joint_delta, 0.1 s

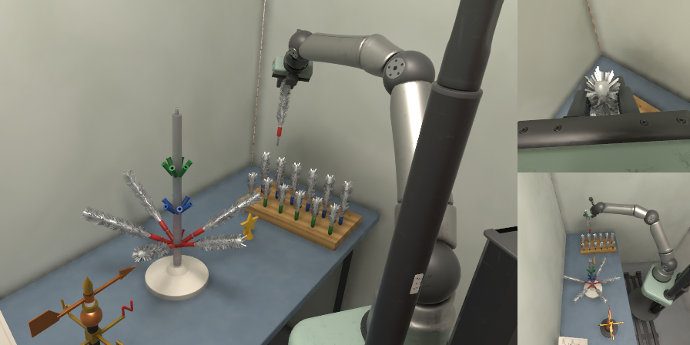R joints 22 39 39 66 -52 41 46, 809 -38 418, 72 -15 -67, -27 -96 -7, 30. Torso joints 547. Base. Camera -441 520 787, 83 -33 -45, -33 -94 8

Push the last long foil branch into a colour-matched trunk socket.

R533489577522560553456496
